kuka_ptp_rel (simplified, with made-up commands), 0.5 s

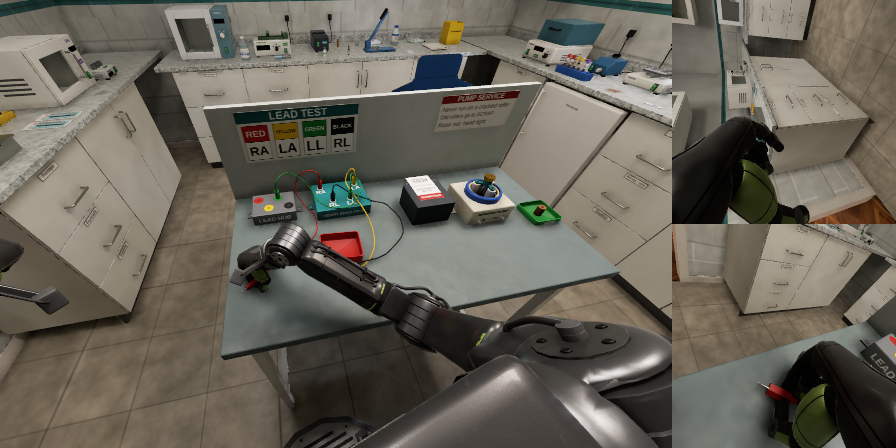R joints 30 12 -39 99 27 -75 23, 490 7 -4, -7 18 -98, 90 43 1, 5, tips 18 31 106, 18 58 108, 7 44 74, -10 40 66, -21 40 59. L joints 79 65 -76 119 -146 87 -159, 516 375 202, 18 68 -71, -97 25 0, 47, tips 15 -4 123, 15 -89 124, 6 -43 74, -10 -40 66, -22 -39 59. Torso joints 446. Base. Camera 95 -33 557, 63 -30 -71, -42 -91 0

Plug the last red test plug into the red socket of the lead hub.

R: PTP_REL {A1 -0.02, A2 0.01, A3 0.00, A4 0.06, A5 -0.02, A6 -0.02, A7 0.02}
R: GRIP(0.5)
R: SET_thumb({thumb_x 1.3, thumb_y 8.6, thumb_z -5.2})
R: SET_index({index_x 1.4, index_y -7.1, index_z -6.2})
R: SET_middle({middle_x 0.1, middle_y 0.0, middle_z -4.3})
R: SET_ring({ring_x 0.0, ring_y 0.5, ring_z -4.5})
R: SET_little({little_x 0.7, little_y 1.0, little_z -4.2})
L: PTP_REL {A1 0.01, A2 0.03, A3 0.01, A4 0.06, A5 0.00, A6 0.02, A7 0.02}
L: GRIP(47.2)
